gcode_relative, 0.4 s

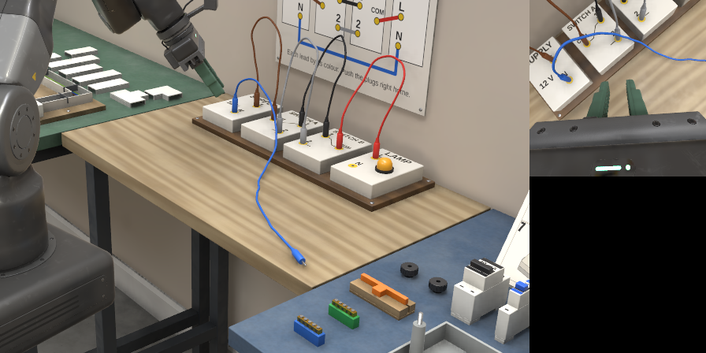R 660 129 934, 39 -42 -82, -73 -68 0, 23. Base. Camera -528 -939 1473, 71 57 -41, 63 -77 3

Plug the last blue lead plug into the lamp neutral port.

G91 G1 X-59.3 Y-69.7 Z12.7 A9.8 B8.8 C12.1 S23.2
